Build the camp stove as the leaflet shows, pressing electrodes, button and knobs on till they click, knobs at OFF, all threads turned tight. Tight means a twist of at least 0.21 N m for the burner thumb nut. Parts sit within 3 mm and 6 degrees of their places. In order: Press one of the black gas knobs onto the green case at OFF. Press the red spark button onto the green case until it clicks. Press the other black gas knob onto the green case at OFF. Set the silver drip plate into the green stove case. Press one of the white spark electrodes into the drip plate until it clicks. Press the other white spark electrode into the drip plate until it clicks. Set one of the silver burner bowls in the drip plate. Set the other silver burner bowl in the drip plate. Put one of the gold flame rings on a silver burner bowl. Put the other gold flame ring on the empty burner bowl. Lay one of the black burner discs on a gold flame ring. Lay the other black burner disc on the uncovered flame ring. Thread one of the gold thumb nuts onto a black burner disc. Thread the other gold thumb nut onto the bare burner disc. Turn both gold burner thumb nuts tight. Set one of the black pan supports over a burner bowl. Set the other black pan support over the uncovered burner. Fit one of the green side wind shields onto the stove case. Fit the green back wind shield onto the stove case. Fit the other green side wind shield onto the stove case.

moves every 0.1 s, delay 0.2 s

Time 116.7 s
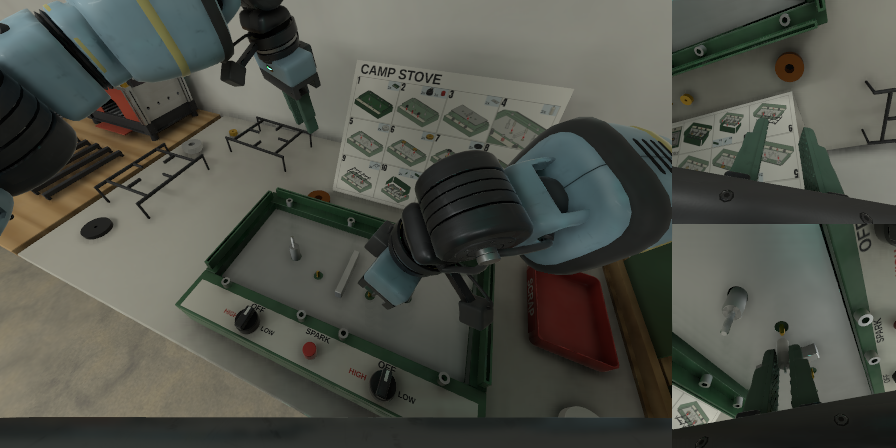C549 R512590301476595519438500422012e602542296 L484562369520597515441500581032e424526304 E500549

L501505459
L501508449e467502492
L501515446e467502490
L502522450
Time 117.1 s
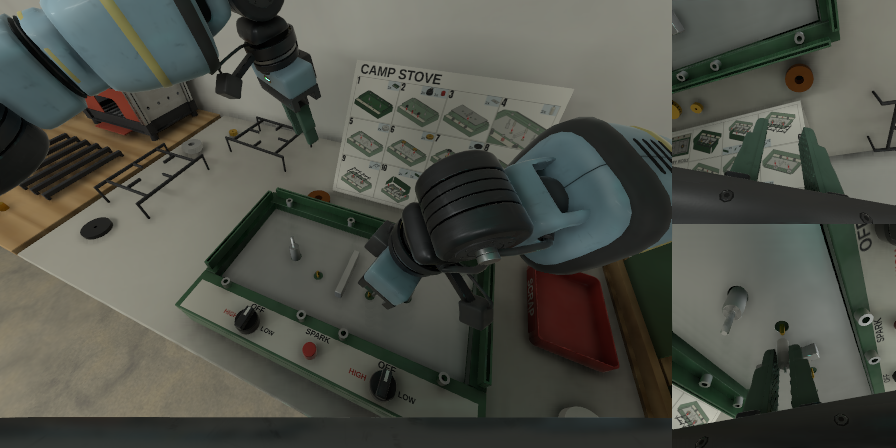C549 R512590302476595519438500422012e602542296 L485563358520597515441500581032e415527302 E500549

R500500500 L501525466
L500524483
L501515495
L501506499
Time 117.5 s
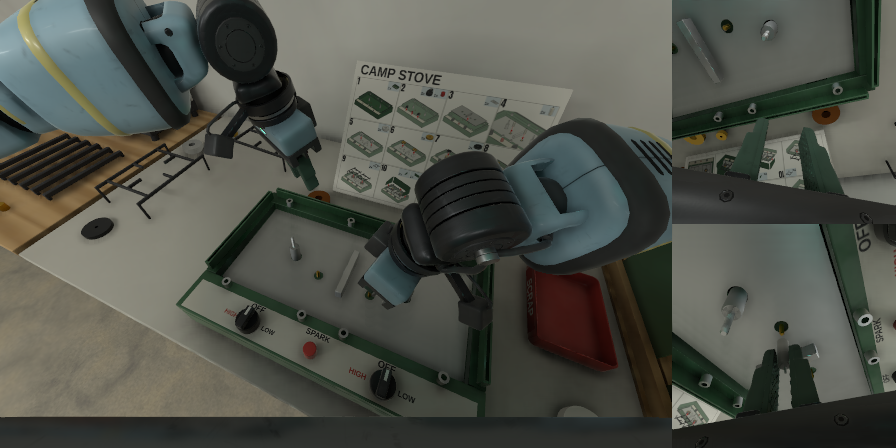C549 R512591302476595519438500422012e602542296 L485572339520597515441500581032e404530299 E500549

hold
hold
R499506500497500501500
R499512501495500501500
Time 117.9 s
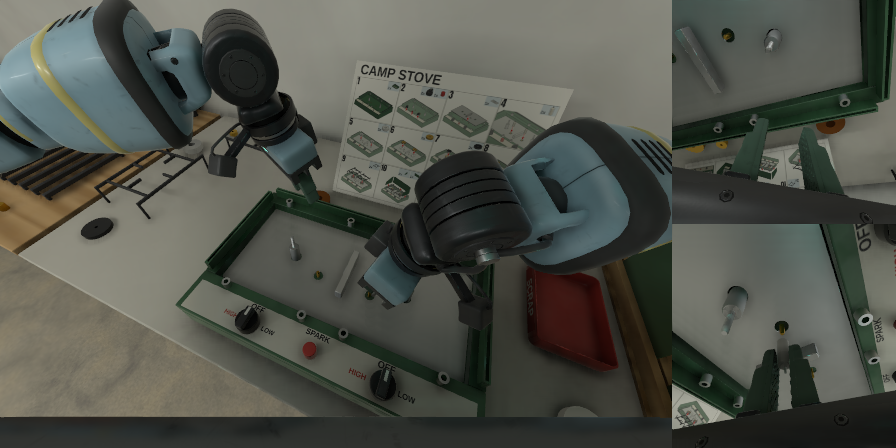C549 R512590302476595519438500422012e602542296 L485576337521597515441500581032e403532299 E500549

R499514501496500501500
R500512500
hold
hold
